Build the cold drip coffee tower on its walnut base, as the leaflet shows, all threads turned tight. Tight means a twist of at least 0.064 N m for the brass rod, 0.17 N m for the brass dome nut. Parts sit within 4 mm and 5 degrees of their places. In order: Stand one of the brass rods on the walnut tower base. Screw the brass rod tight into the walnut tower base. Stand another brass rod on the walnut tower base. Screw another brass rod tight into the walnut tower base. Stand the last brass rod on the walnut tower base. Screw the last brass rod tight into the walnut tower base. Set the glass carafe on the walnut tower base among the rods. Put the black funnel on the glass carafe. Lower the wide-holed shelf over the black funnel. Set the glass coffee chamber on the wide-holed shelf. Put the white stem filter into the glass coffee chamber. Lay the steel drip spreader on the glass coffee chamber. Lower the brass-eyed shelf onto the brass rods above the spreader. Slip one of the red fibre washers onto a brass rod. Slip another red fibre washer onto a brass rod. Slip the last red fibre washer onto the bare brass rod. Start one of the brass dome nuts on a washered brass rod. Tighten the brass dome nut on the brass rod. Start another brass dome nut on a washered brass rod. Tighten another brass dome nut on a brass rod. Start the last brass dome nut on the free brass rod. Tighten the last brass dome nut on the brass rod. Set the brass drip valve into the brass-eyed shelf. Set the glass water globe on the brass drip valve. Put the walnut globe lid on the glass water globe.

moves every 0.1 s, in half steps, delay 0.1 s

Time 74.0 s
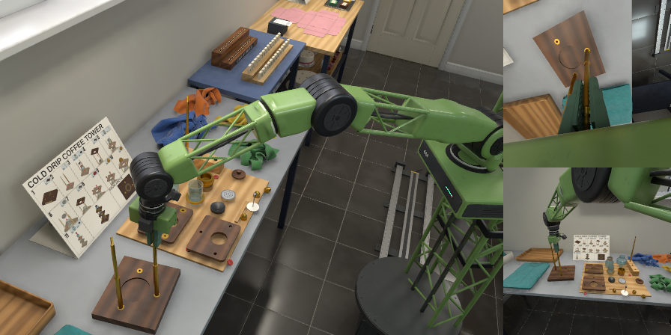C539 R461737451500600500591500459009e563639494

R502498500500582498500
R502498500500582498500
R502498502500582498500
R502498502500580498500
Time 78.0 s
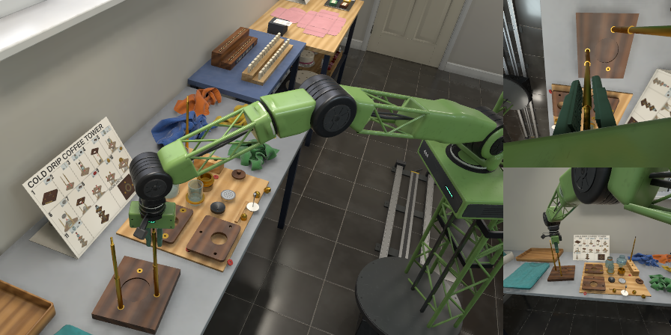C539 R461737451501600500401501486017e563640493

R500500500500418500500
R500502500500418500500
R502498500500420500500
R500500500500420500500
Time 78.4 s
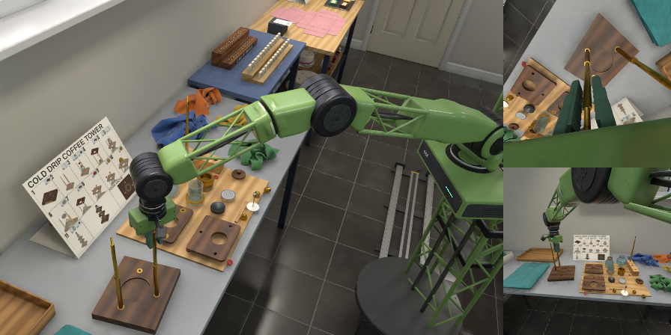C539 R461737451500600500427500431017e563640493

R498502500500418500500
R500500500500418500500
R500498500498418500500
R500500500498418500500
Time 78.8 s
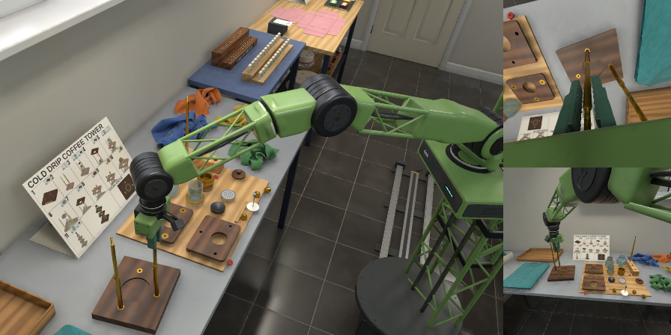C539 R461737451500600500480500402017e563640493

R500500500500420500500
R500500500500420500500
R500500500500418500500
R500500502500418500500
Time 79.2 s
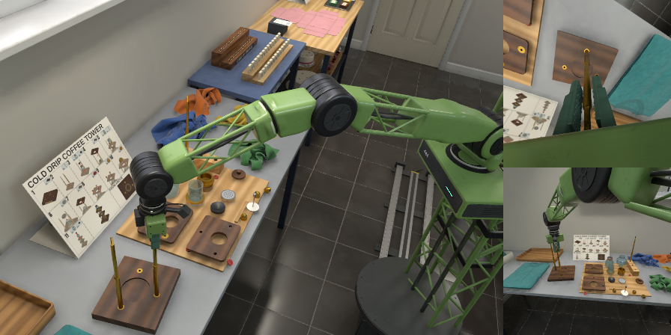C539 R461737451500600500540499408017e563640494

R500500500500420500500
R500500500500420502500
R500500500500418502500
R500498500500418500500
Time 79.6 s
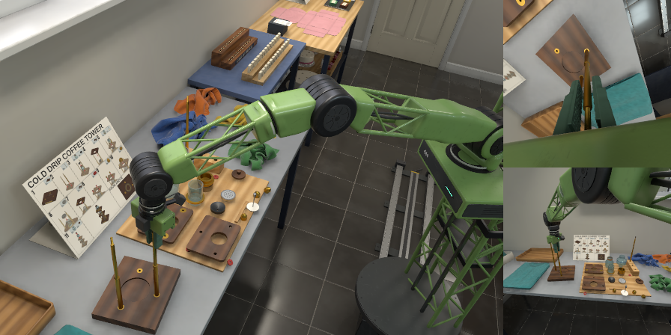C539 R461737451500600500581499442017e563640494

R500502500500418500500
R500502500500418500500
R502498500500420500500
R500500500500420500500
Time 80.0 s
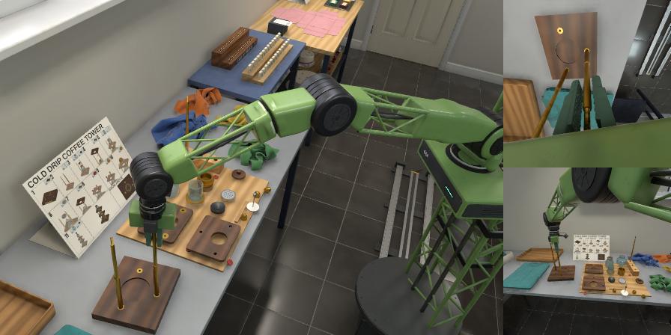C539 R461737451500600500600500500017e563640494

R500502500500418500500
R500498500500418500500
R500500500500420500500
R500502500500420500500
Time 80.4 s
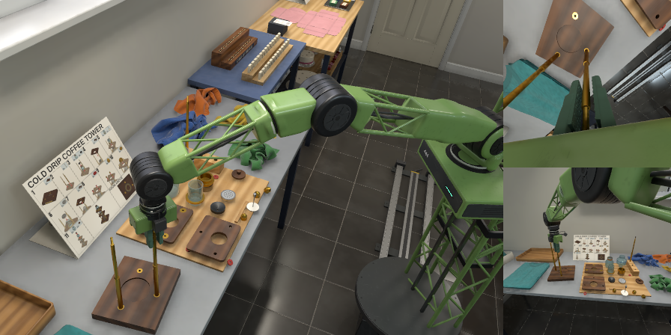C539 R461737451500600500577500564017e563640494

R500500500500418502500
R500498500500418502500
R500498500500418500500
R500502500500418500500
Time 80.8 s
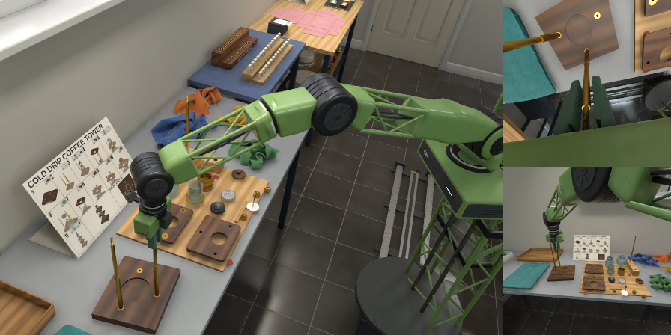C539 R461737451500600500526500597017e563639494

R500502500500438500500
R500498500500470500500
hold
hold
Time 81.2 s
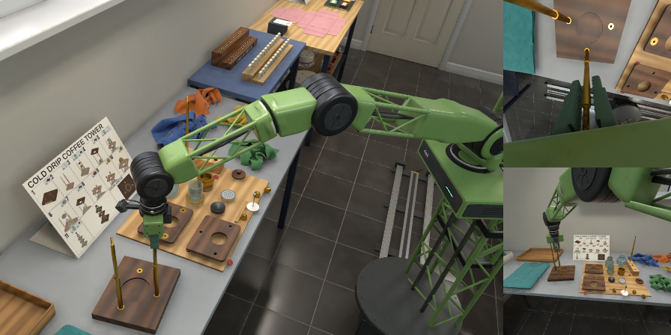C539 R461737451500600500483500599017e563639493

R500500500500502500483
hold
hold
hold
